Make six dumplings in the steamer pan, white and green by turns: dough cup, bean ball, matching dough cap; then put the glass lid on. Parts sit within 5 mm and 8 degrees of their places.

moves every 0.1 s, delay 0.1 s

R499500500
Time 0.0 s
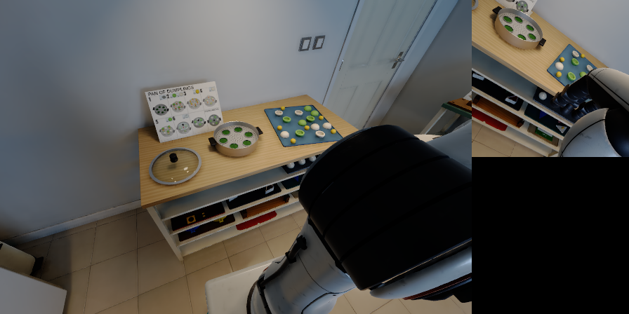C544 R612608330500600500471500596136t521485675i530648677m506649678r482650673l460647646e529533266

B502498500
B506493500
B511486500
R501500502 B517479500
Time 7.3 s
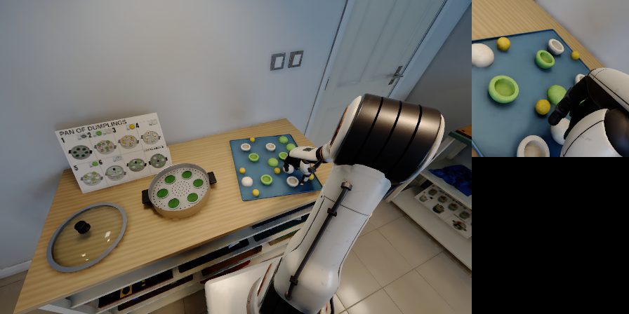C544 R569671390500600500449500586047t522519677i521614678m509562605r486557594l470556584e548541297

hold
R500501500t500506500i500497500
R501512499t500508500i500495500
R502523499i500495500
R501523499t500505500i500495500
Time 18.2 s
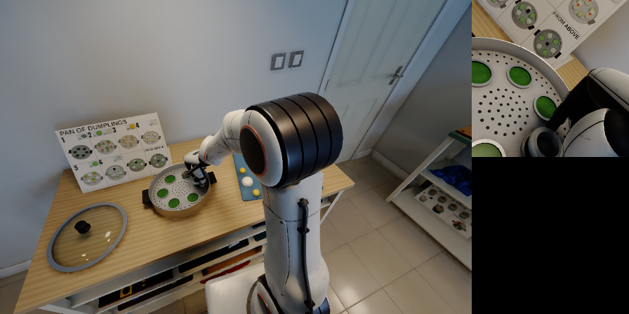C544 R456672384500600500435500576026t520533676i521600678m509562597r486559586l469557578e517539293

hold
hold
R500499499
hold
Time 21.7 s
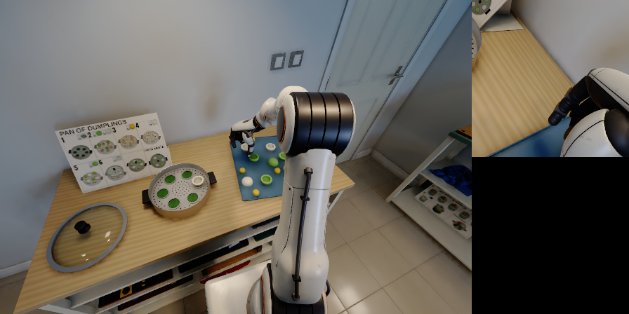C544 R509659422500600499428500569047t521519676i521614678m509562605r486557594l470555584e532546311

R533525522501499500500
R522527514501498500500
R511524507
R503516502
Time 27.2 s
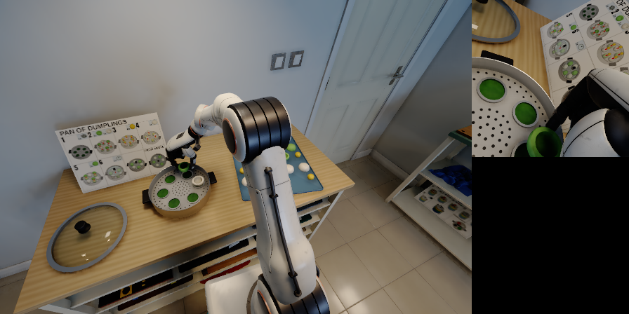C544 R439663397500600500401500512029t521531676i521600678m509562597r486558586l469557578e509550314

hold
hold
R501510500
R502521500
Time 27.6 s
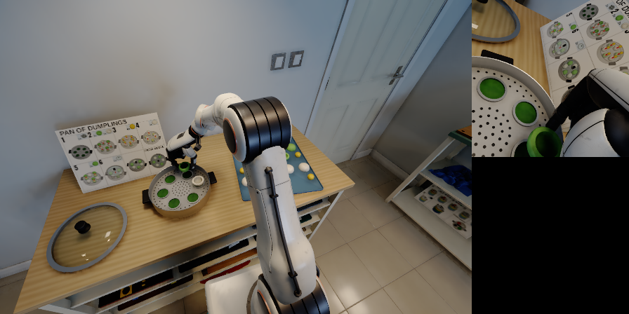C544 R440663397500600500401500512029t521531676i521600678m509562597r486558586l469557578e510550314

R502524499
R502518499
R501512499
R501507500
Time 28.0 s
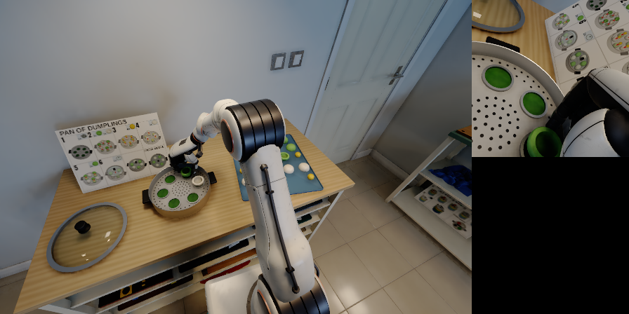C544 R440673397500600499401500512029t521531676i521600678m509562597r486558586l469557578e508553317

R501503500
hold
R501499499
hold
hold
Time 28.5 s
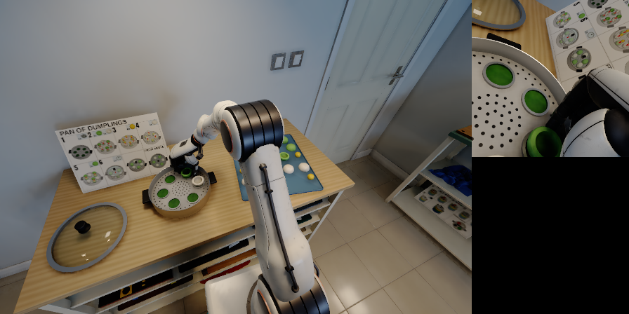C544 R440674397500600500401500512030t521530676i521601678m509562597r486558586l469557578e508554318

Rt500501500i500499500
Rt500499500i500501500
Rt500498500i500502500
Rt500498500i500502500
Rt500497500i500503500
Rt500494500i500507500m500500501r500500501l500500501
Rt500490501i500511500m500500505r500500503l500500502
Rt500493501m500500506r500498504l500500502
Rm499500505r500499504l500500502
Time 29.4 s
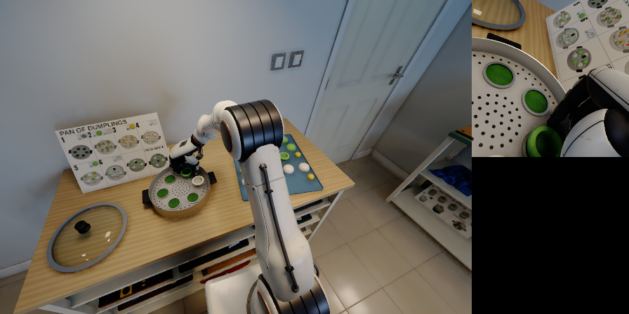C544 R440674397500600500401500512042t521523676i521610678m509562599r486558588l469557579e508554318

Rm499500503l500500502
Rm500500502r500500503l500500502
R501498499r500500502l501500502
R501489499
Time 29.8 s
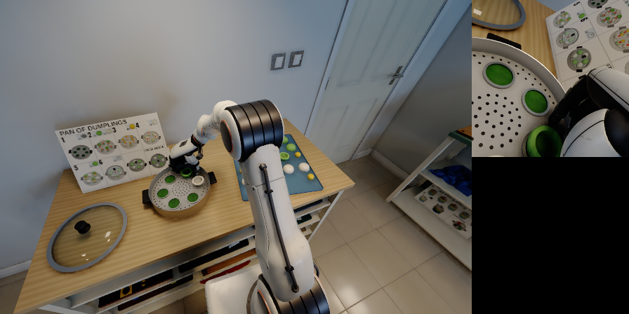C544 R440674397500600500401500512047t521519677i521614678m509561605r486556593l469557582e508554318

R502478500l501499501
R509468505500502500500l500499501
R518466512500504500500l500499501
R530472521500509500500
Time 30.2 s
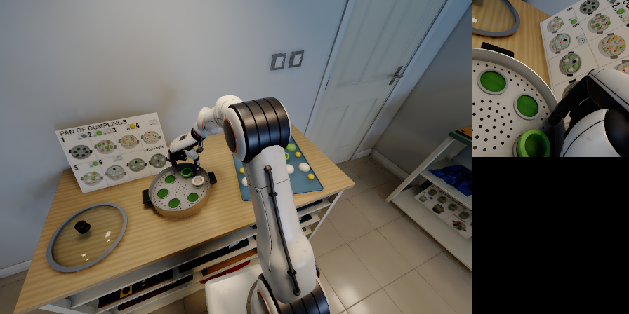C544 R442664399500600500401500514047t521519677i521614678m509562605r486557593l470556584e510551315

R538483527499513500500
R542490531500516500500
R543493532500517500500
R544495531500516500500
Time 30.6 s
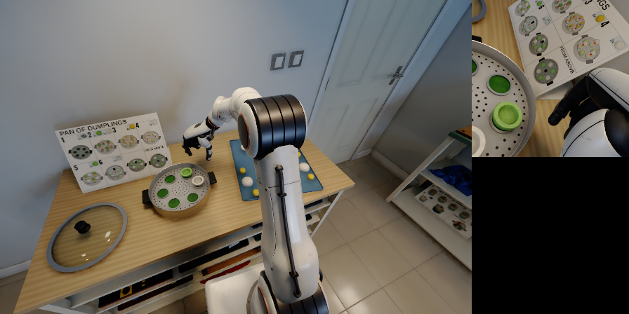C544 R458657411499600500406499534047t521519677i521614678m509562605r486557593l470555584e516549314

R544498531501516499500
R543499531501517499500
R543499531501517499500
R543500530501516499500
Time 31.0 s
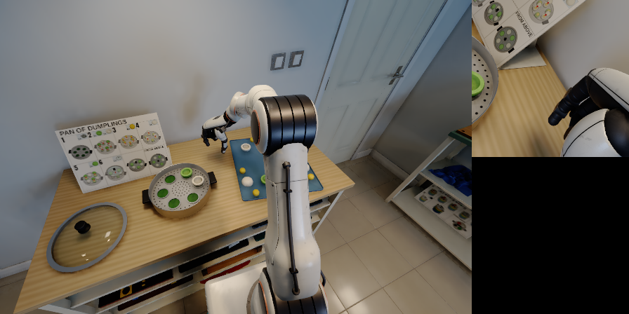C544 R477656425499600499417500556047t521519677i521614678m509562605r486557593l470555584e521550317

R543502531501517499500
R543504531501517499500
R542507531501516499500
R541511531501516499500
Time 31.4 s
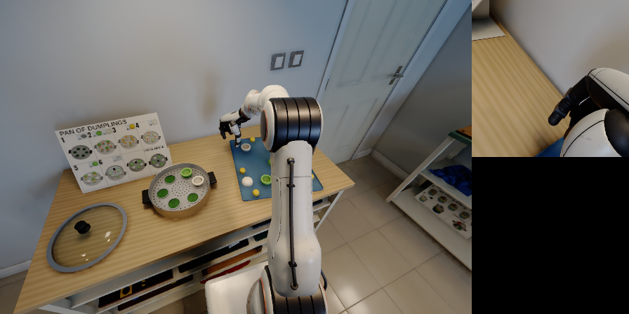C544 R495658439499600499433500575047t521519677i521614678m509562605r486557593l470555584e526553322

R540516530501517499500
R534522525502517499500
R527527519502516499500
R516525511501513499500
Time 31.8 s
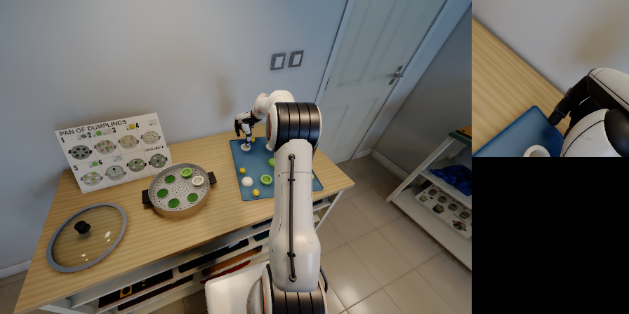C544 R511666451499600499454500589047t521519677i521614678m509562605r486557593l470555584e530559328

R506520505501509499500
R501511501502505498500
R499504498
hold
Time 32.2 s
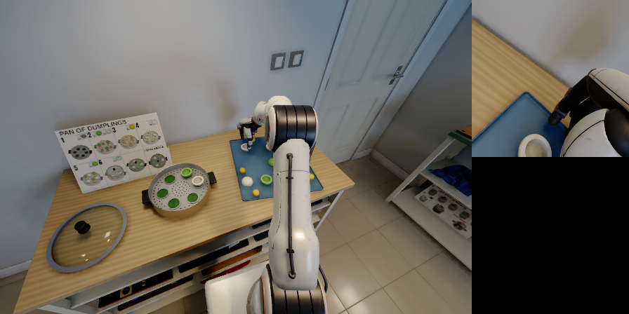C544 R514674453500600500465500594047t521519677i521614678m509562605r486557593l470555584e530563331

hold
hold
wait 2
R499500499
hold
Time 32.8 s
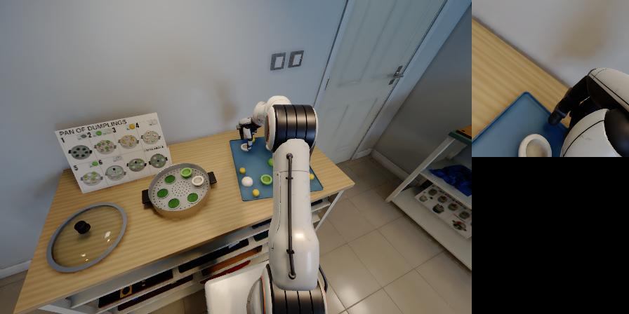C544 R514673453500600500465500594047t521519677i521614678m509562605r486557593l470555584e530562331

hold
hold
R502508499t500505500i500495500
R503517498
R503519498t500505500i500495500
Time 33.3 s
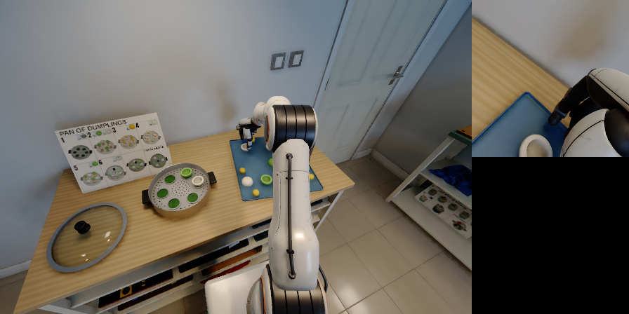C544 R514675454501600501465500594045t521520677i521613678m509562605r486557593l470555584e530563332

R501512499t500505500i500494500
R500505499i500494500
R500501499t500505500i500494500
Rt500505500i500494500
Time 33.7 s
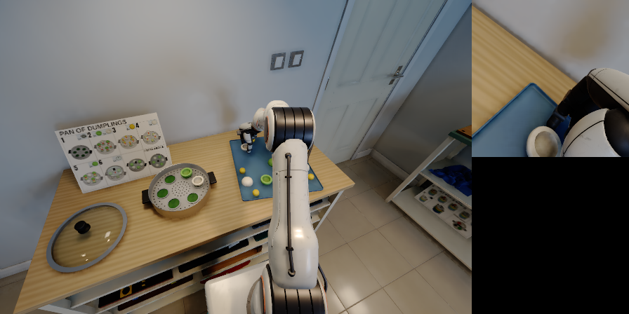C544 R514681453500600500465500594035t521527677i521605678m509562605r486557593l470555584e530565334

Rt500506500i500494500
Rt500502499i500497499
Rt500504499i500496499m500500497r499501498l501500498
Rm500500496r500500496l501501496
R500497499t501506499i500495499m500500495r500500496
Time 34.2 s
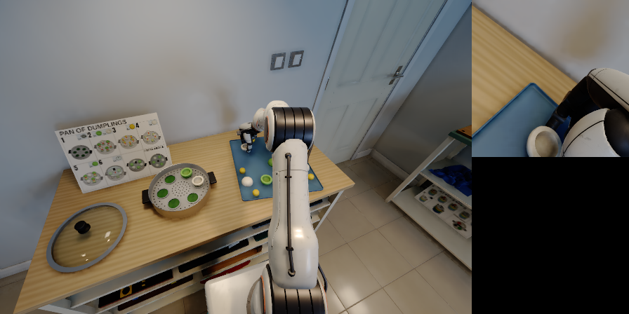C544 R514681453500600500465500594030t521529677i521601678m509562604r486557593l470556584e530565334

R500488499m500500496r500501496l500501497
R498477498500501500500
R491466492500503500500
R481461485500506500500m500501498r500501498l500500499
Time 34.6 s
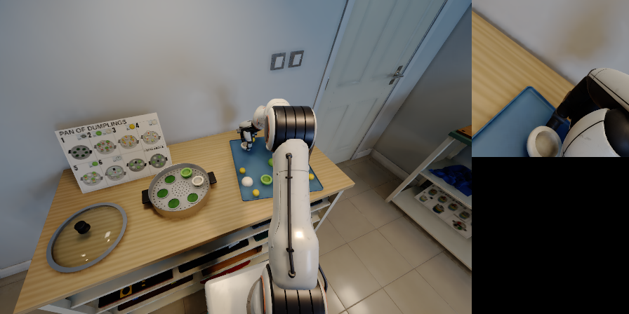C544 R514677453500600501465500594029t521531676i521600678m509562598r486558588l470557579e530563332

R470464479500509500500
R462473474499510500500
R459483472499509499500
R459487472499509499500
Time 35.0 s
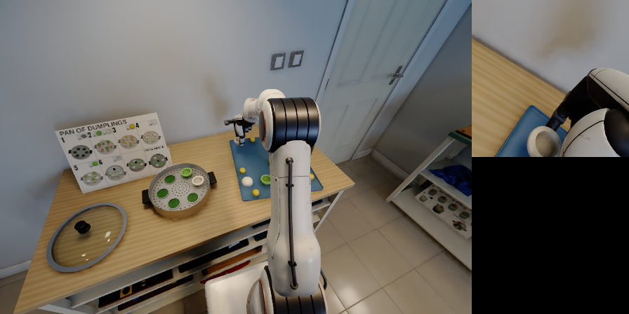C544 R503662445499600501477499597028t521531676i521600678m509563597r486558586l469557578e525552321

R459491472499510500500
R458493471499510500500
R457496470500509499500
R456498470500509499500
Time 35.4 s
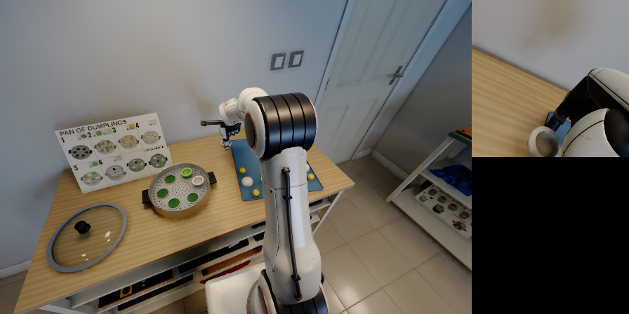C544 R485658433499600501491499600028t522532676i521600678m509563597r486558586l469557578e518547311

R454499469499510500500
R454499468499511500500
R455499469499510500500
R455500469499510500500t499503500
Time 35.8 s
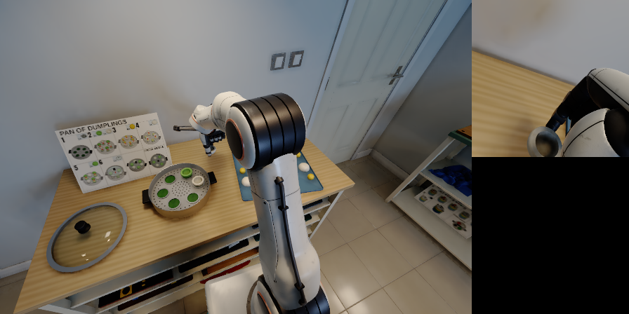C544 R466658420500600501507499600028t522532676i521599678m509563597r486558586l469557578e510544304

R455501469499510500500
R454502468499510500500
R454502468499510500500
R455502469499510500500
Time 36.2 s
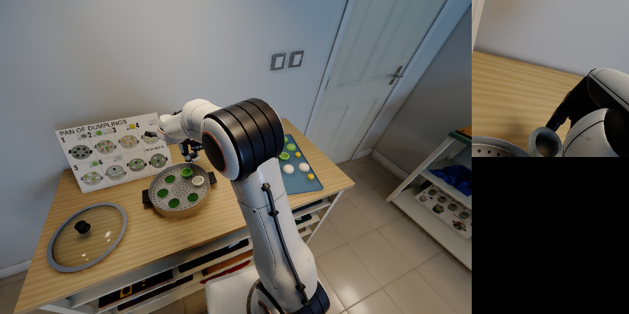C544 R446658407499600501522499597027t521532677i521599678m509563596r486558586l469557578e502546301

R457503470499509500500
R459505471499509500500
R468507477499508500500
R478509484499506500500
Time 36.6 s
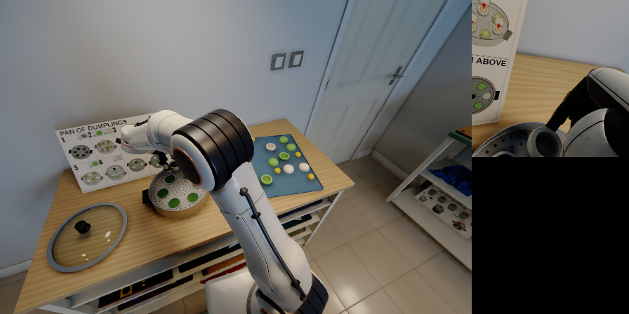C544 R427659394500600501537499593027t521532677i521599678m509563596r486558586l469557578e491550300

R489507491499504501500
R497503496
hold
hold
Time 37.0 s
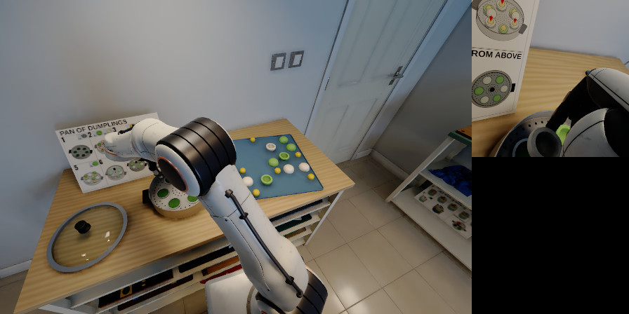C544 R421662390500600501543499590027t521532677i521599678m509563596r486558586l469557578e486553300

hold
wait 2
R502498500
hold
R502498500
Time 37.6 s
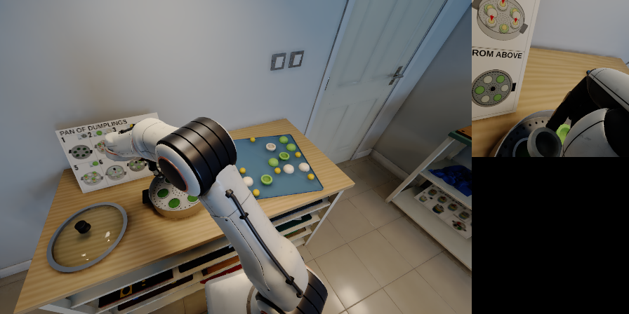C544 R421662390499600500543500590027t521532677i521599678m509563596r486558586l469557578e486553300

hold
hold
R502510499
R502520499
R502524499
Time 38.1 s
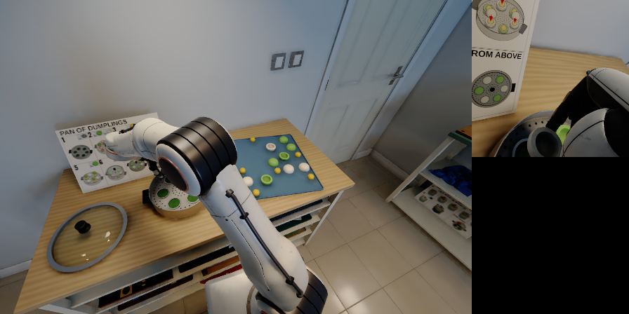C544 R421664390499600500543500590027t521532677i521599678m509563596r486558586l469557578e486553300

R501519500500500500500
R501513500
R501507499
R501502499
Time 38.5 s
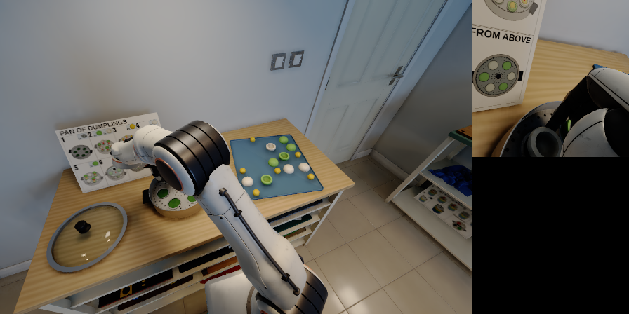C544 R421673390500600500543500590027t521532677i521599678m509563596r486558586l469557578e483556302

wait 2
Rt500502500i500498500
Rt499500500i500499500
Rt500499500i500501500
Rt500498500i500502500
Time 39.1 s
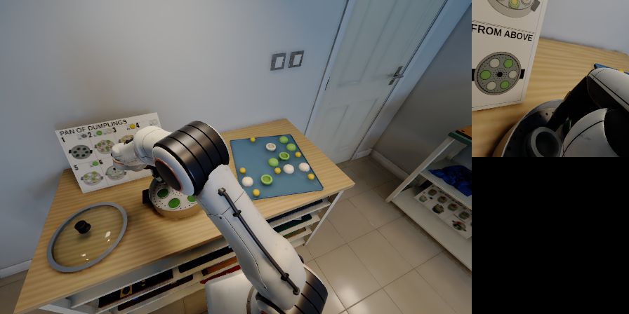C544 R421674390500600500543500590028t520532677i521600678m509563596r486558586l469557578e483557303

Rt500498500i500503500
Rt500497500i500503500
Rt501492500i500508500m500500503r500500503l500500502
Rt501489500i500511500m500499506r500498504
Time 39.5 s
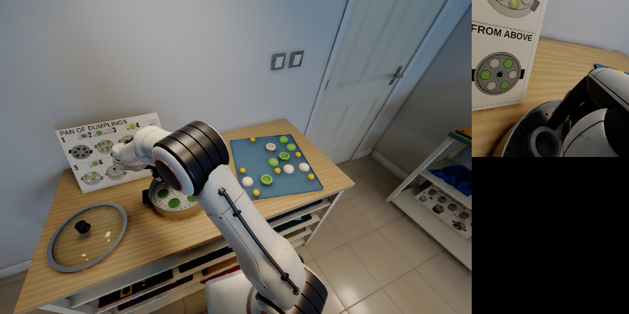C544 R421674390500600500543500590033t520528677i521604678m509563597r486558586l469557578e483557303

Rt501492500m500499507r500498504l500500502
Rr500500503l500500502
Rm499500503r500500503l500500502
Rl501500502
